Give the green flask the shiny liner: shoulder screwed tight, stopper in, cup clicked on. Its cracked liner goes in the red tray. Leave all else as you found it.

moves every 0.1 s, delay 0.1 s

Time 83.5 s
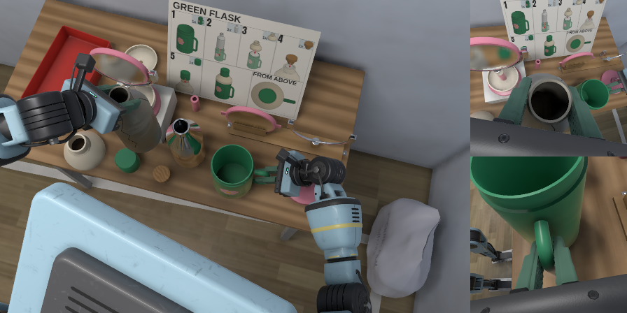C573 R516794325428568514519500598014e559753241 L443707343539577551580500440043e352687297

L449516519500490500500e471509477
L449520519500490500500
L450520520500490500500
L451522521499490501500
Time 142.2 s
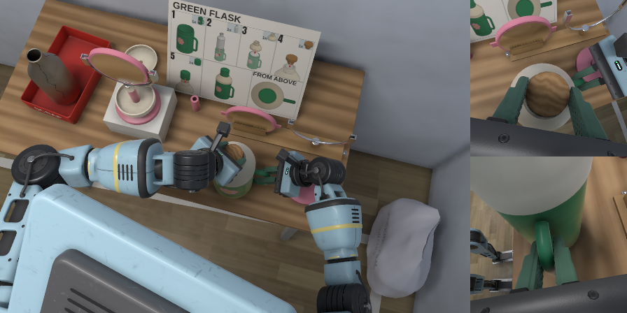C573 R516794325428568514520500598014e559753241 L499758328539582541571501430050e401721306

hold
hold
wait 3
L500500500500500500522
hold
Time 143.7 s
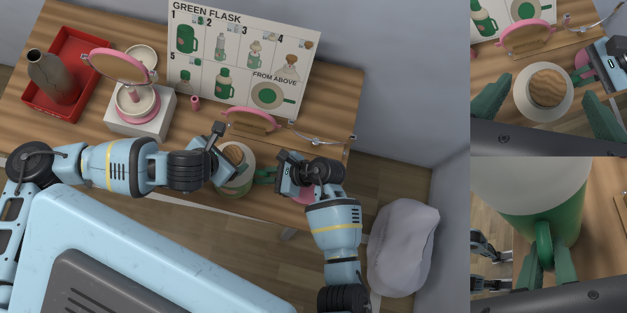C573 R516794325428568514520500598014e559753241 L495749326539582541571501430088e397717307

L460490495500498500500
L452499497499497500500
L450509499499497500500
L451518502500496500500
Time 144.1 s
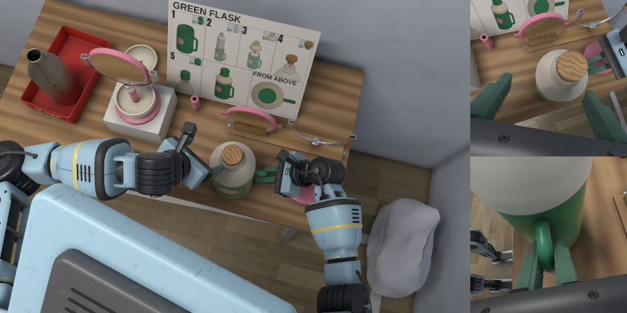C573 R516794325428568514520500598014e559753241 L480746324538582542573501432088e384716306

L454525504500496500500
L457530505499496500500e458506481
L459534506500496500500
L461535507500496500500
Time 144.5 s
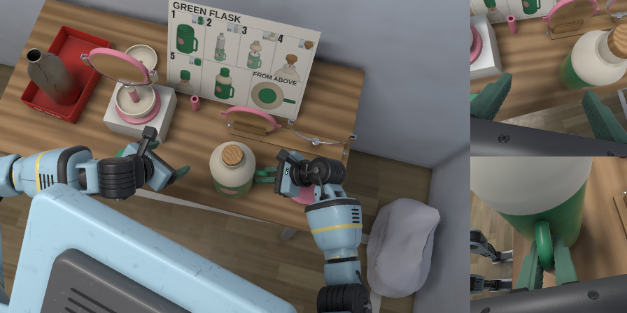C573 R516794325428568514520500598014e559753241 L458757326536582544578500437088e359721297

L462538508500496501500
L463538509500496501500
L465539508500496500500
L466540508500496500500
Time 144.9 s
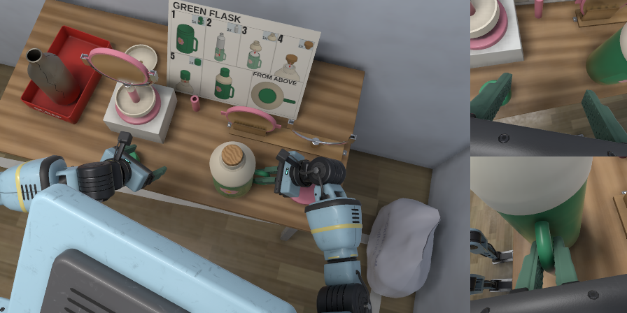C573 R516794325428568514520500598014e559753241 L441773329532583546581501442088e347724287

L466541509500497500500e482502483
L466540509500497500500
L467539509500497500500
L470537508500497500500
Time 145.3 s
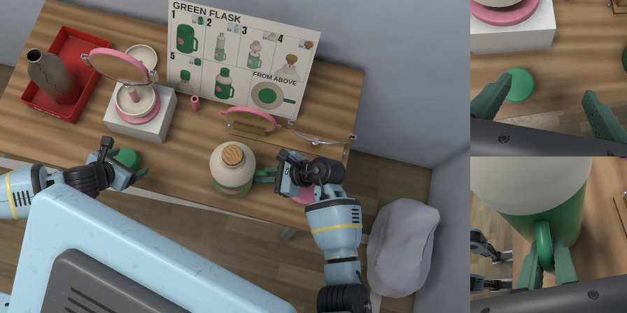C573 R516794325428568514520500598014e559753241 L429789333530583548584500446088e341725281

L476530507
L483521505500499500500
L489514503
hold
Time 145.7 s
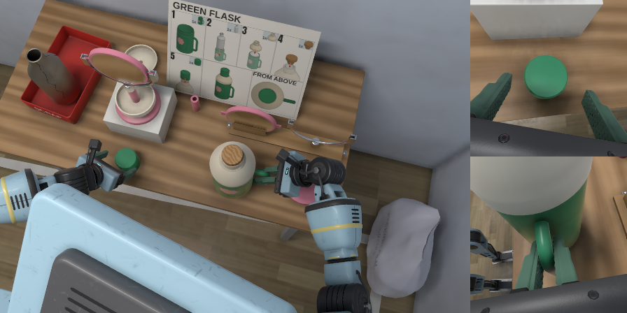C573 R516794325428568514520500598014e559753241 L418802336529583548586500448088e339727277

hold
hold
hold
L503507504
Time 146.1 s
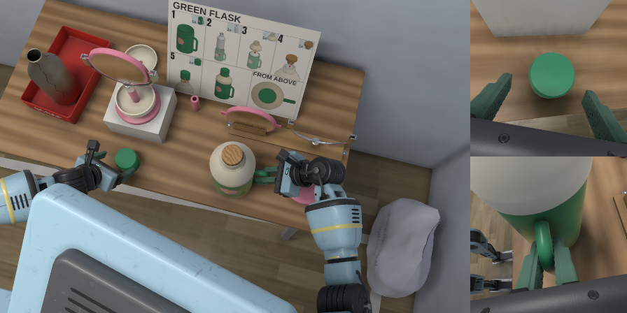C573 R516794325428568514520500598014e559753241 L417804336529583548586500448088e338727277

L507514508
L509518510
L509519511e515510508
L508519511e515510508
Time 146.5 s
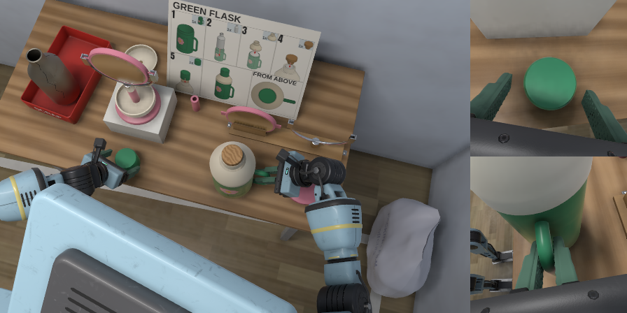C573 R516794325428568514520500598014e559753241 L420811340529583548586500448088e344732279

L507518511e514510507
R500500500 L505515508
L504510506
L502505503
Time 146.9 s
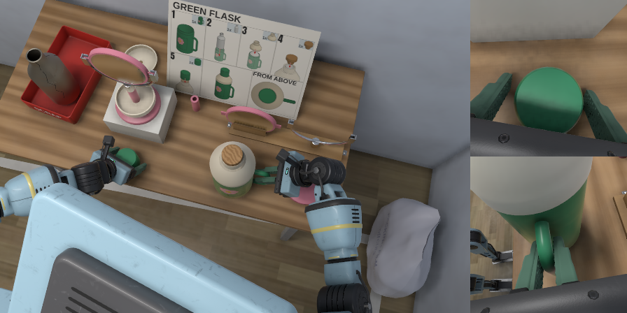C573 R516794325428568514520500598014e559753241 L423818344529583548586500448088e349736282

L500502501
hold
L500500500500500500460
L500500500500500500460
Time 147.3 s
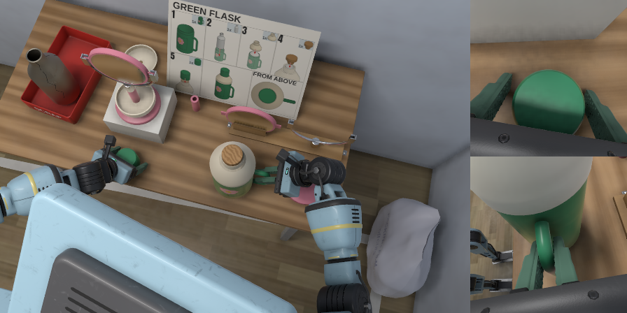C573 R516794325428568514520500598014e559753241 L423818345529583548586500448087e349736282

L500500500500500500460
L500500500500500500460
L500500500500500500490
L500500500500500500490
L500500500500500500490
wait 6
L500490500
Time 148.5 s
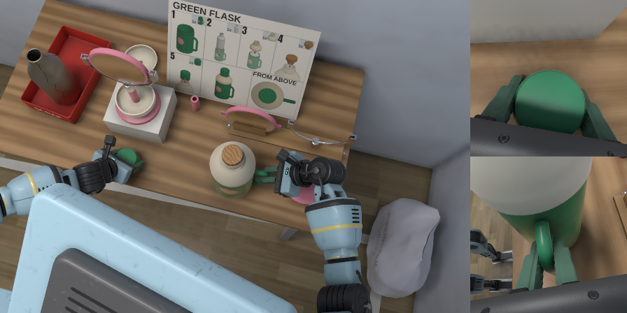C573 R516794325428568514520500598014e559753241 L423818345529583548586500448064e349736282

L502479499
L508467499500501500500
L515459498500502500500
L522453498500502500500e500483510
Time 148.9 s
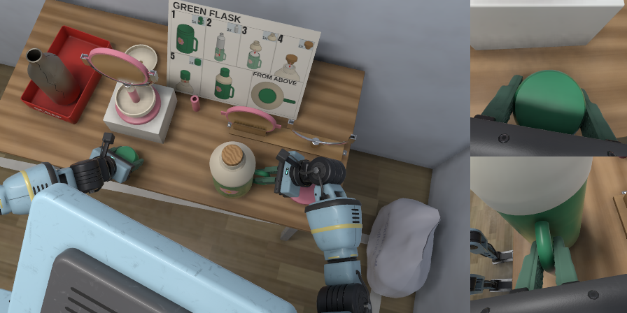C573 R516794325428568514520500598014e559753241 L425807344530582548585500447064e347731283

L526453496500502500500e504484513
L529453495500503500500e508486514
L530454494500503500500
L531455495500503500500
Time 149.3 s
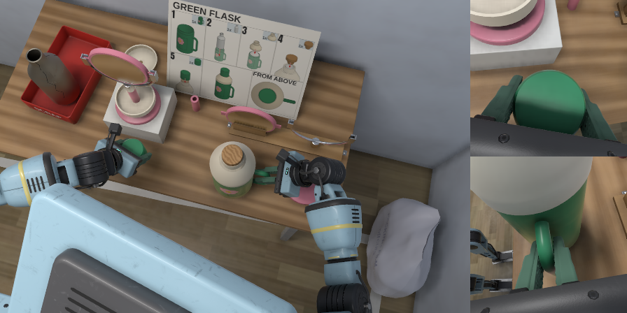C573 R516794325428568514520500598014e559753241 L435789342531582548583500445064e348726287

L533456495499504500500
L534457495499504500500
L536457494500504500500e525486520
L537459493500504500500e528485520
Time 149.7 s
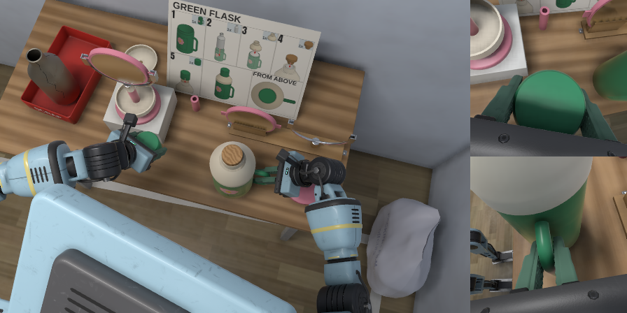C573 R516794325428568514520500598014e559753241 L449770340534583545580500440064e356722294

L539460493500504500500e532486520
L540463493500504500500e535487518
L542464493500504500500e539486517
L546468492500503500500e543486515
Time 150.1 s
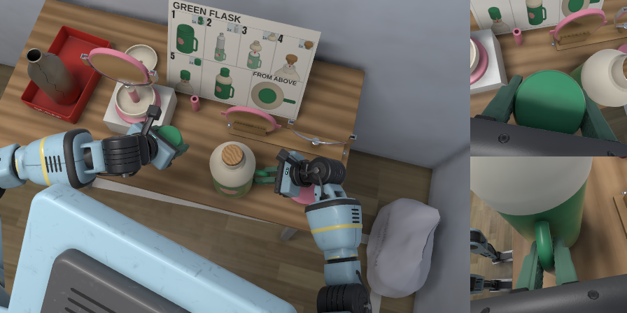C573 R516794325428568514520500598014e559753241 L466753337536583543576500435064e369716303

L548476491500503500500
L550486491501503500500
L549497491501503500500
L543510493
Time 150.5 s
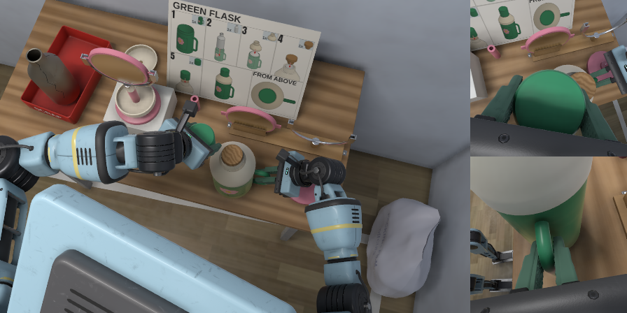C573 R516794325428568514520500598014e559753241 L486742333538583541573501431064e389711308

L533519495500502499500
L520524497
L508525499
L502521500
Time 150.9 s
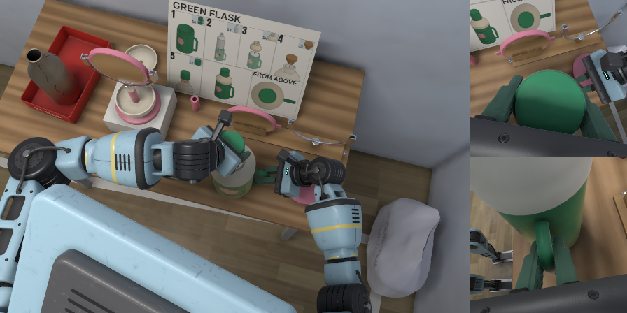C573 R516794325428568514520500598014e559753241 L501749330539583540571500429064e403715308

L500515500
L500509500
hold
hold
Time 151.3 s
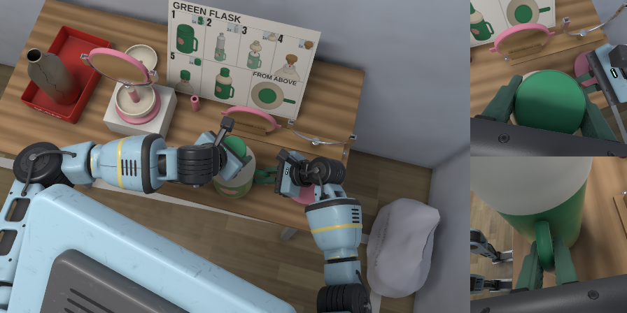C573 R516794325428568514520500598014e559753241 L502756330540582540571500429064e403718307

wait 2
L499502500
L499503500
L500504500
L500505500
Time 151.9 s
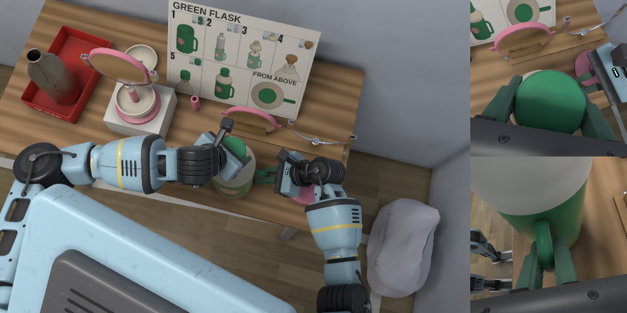C573 R516794325428568514520500598014e559753241 L501756330540582540571500430064e403719307

L500505500
L500503500
hold
L500501500
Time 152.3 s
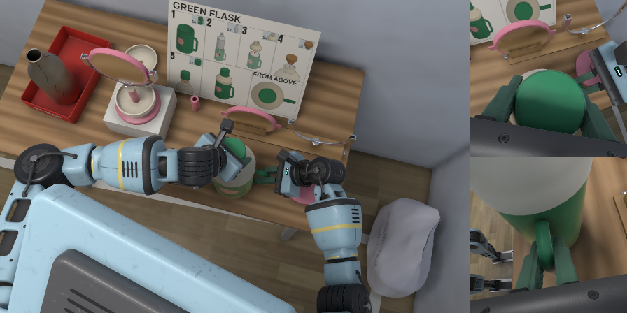C573 R516794325428568514520500598014e559753241 L501758330540582540571500430064e403720306

hold
L500500500
L500501500
L500503500
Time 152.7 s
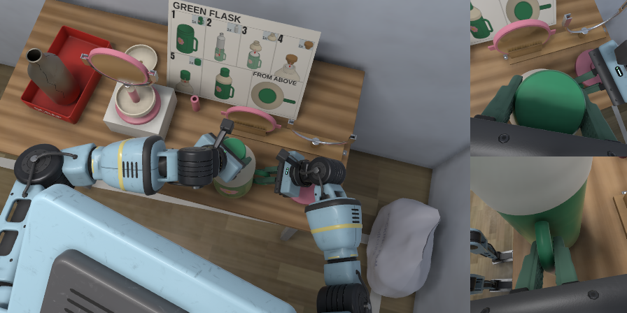C573 R516794325428568514520500598014e559753241 L501759330540582540571500430064e403720306

L500505500
L500505500
L500505500
L500505500
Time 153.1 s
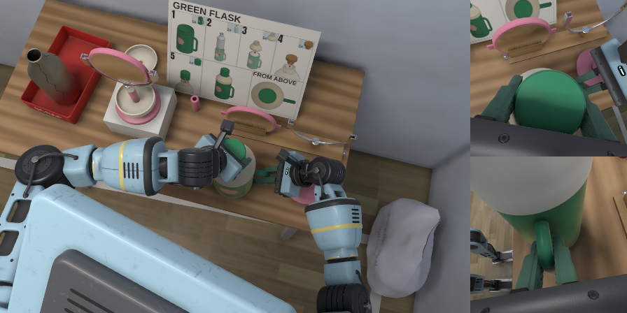C573 R516794325428568514520500598014e559753241 L501760331540582540571500430064e403721306

L500505500
L500505500
L500505500
L500505500
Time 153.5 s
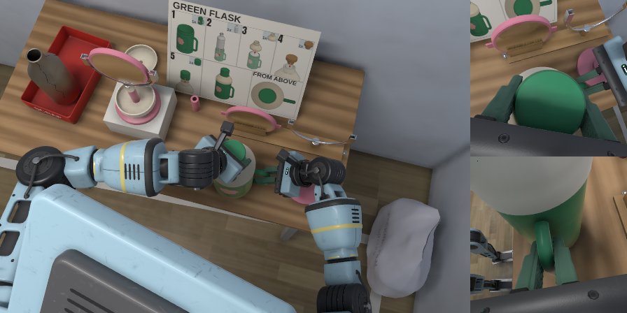C573 R516794325428568514520500598014e559753241 L501763331540582540571500430064e402722306

L500504500
L500506500
L500508500
L500510500500500501500
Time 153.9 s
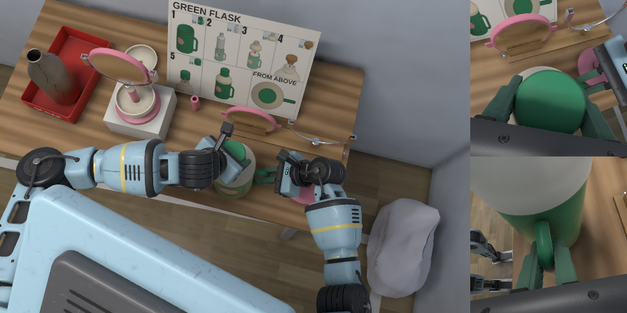C573 R516794325428568514520500598014e558753241 L501763331540582540571500430064e402722305

L500512500
L500514501
L500515501
L499517501e500504500
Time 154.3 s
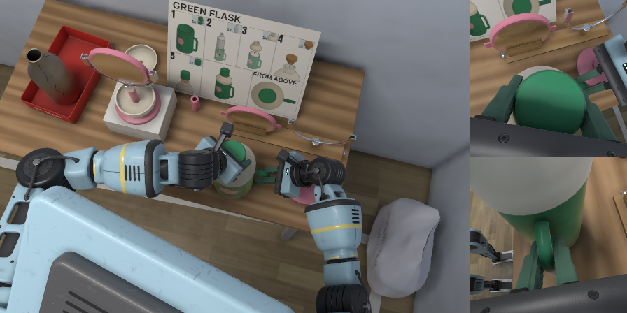C573 R516794325428568515520500598014e558753241 L502764330541582540571500429064e402723305

L499518501
R501501501500500500500 L500501501500500501500
hold
R501501501
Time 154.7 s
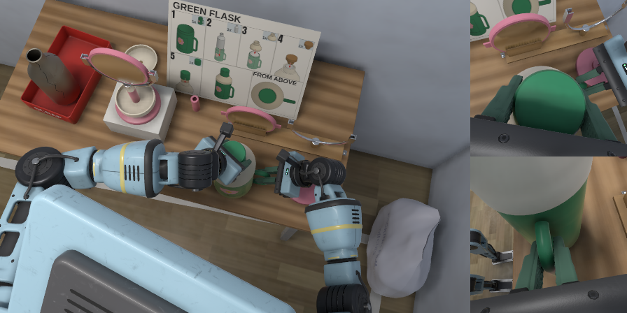C573 R516794325428568514520501598014e559753241 L502764330541582540571499429064e402722306

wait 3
L499500500500500502500
L499499500
L499499500501500502500
hold
hold
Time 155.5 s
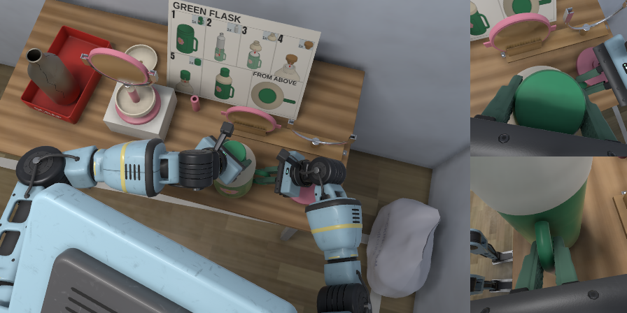C573 R516794325428568514520500598014e559753241 L502764331540582540571500429064e402722306

hold
hold
L500500500500500500500
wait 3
L500500500
hold
hold
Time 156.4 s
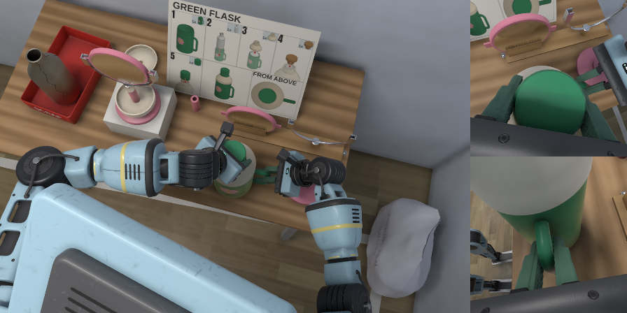C573 R516794325428568514520500598014e559753241 L502764331541582540571499429064e402722306

hold
R501501500500500500540 L500500500500500500524
R501501500500500500540
R500500500500500500532
hold
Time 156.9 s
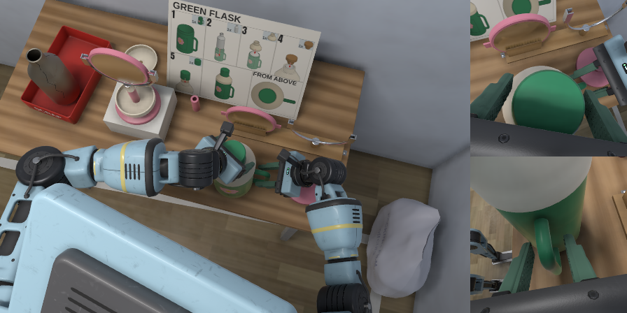C573 R516795325428568514520500598045e559753241 L502764331541582540571499429088e402722306

hold
hold
R500499500 L500499499
R504495499 L498493498500500501500
R510490498 L495485496
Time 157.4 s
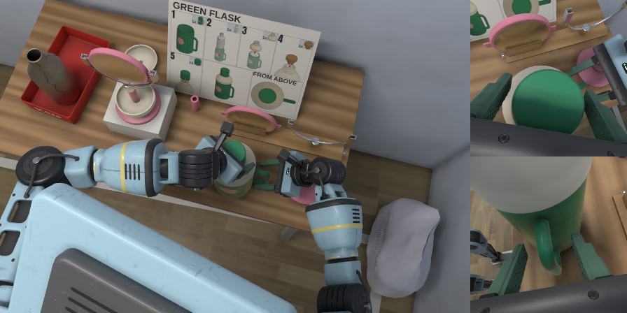C573 R517794325428568514520500598055e559753240 L501762330540582540571500429088e402721306

R516486497 L493477493
R520482496 L492473492
R522479495 L492470491
R522479495 L492469491
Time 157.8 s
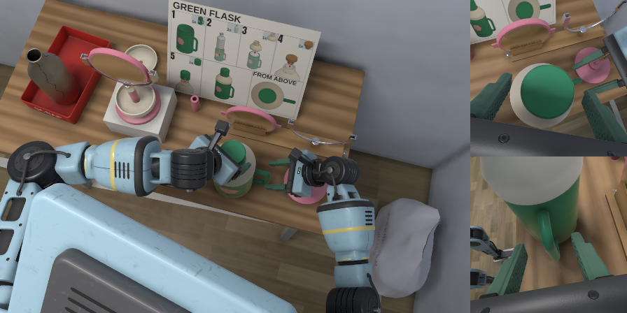C573 R524787324428568515520500598055e563751239 L498753327540582540571500429088e400718307

R521481496 L492470492
R519483497 L493473493
R514487497 L495480494
R509491498 L497487496
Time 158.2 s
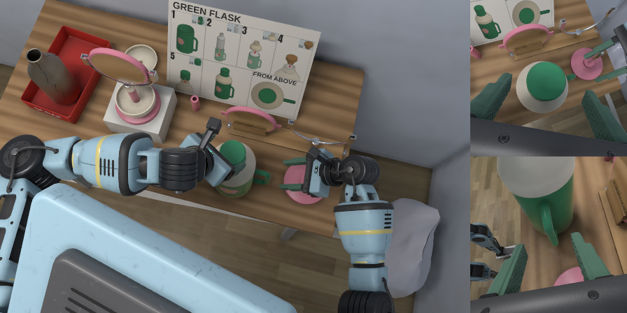C573 R533779322428568515520500598055e570747237 L495739324540582540571500429088e398711309

R504496499 L498495498
L499498500
hold
hold
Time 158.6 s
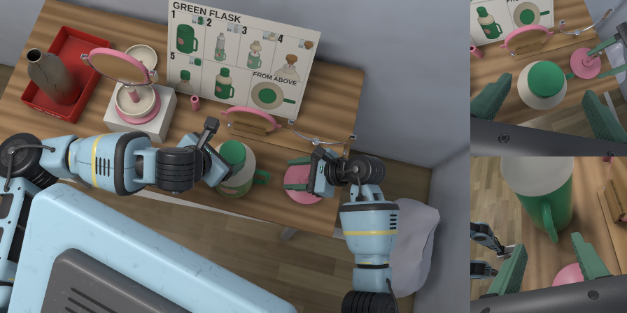C573 R534778322428568514520500598055e570746237 L494738323540583540571500429088e398710309

hold
hold
hold
hold
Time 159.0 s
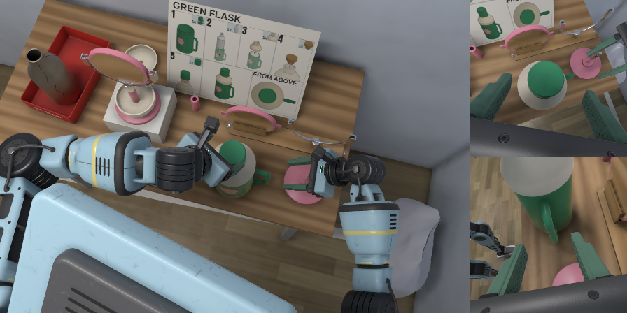C573 R534778322428568514520500598055e570746237 L494738323540583540571500429088e398710309

hold
hold
hold
hold
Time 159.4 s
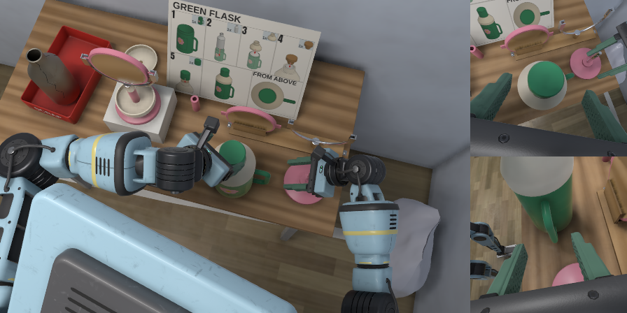C573 R534778322428568514520500598055e570746237 L494738323540583540571500429088e398710309

done
